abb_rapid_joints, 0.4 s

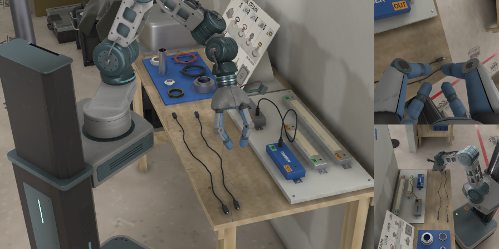R joints -32 103 19 113 26 27 100, 210 -359 158, -27 -40 -87, -96 18 22, 33, tips 0 -26 157, 26 0 157, 0 26 157, -26 0 157. Torso joints 577. Base. Camera -936 -1148 1092, 65 55 -53, 63 -77 -2
MoveAbsJ [-31.8,103.3,18.6,113.3,25.7,26.9,100.0], vmax, fine, tool0;
g_MoveTo 32.7;
Set_thumb [0.0,-25.9,157.3];
Set_index [25.8,0.0,157.4];
Set_middle [0.0,25.8,157.4];
Set_ring [-26.0,0.0,156.9];
Set_torso [577.2];
Set_base [0.0,0.0,0.0];

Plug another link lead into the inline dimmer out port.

MoveAbsJ [-36.2,106.0,26.5,121.9,34.2,5.3,95.9], vmax, fine, tool0;
g_MoveTo 32.9;
Set_thumb [0.0,-26.0,157.3];
Set_index [26.7,0.0,157.6];
Set_middle [0.0,25.8,156.9];
Set_ring [-26.5,0.0,157.0];
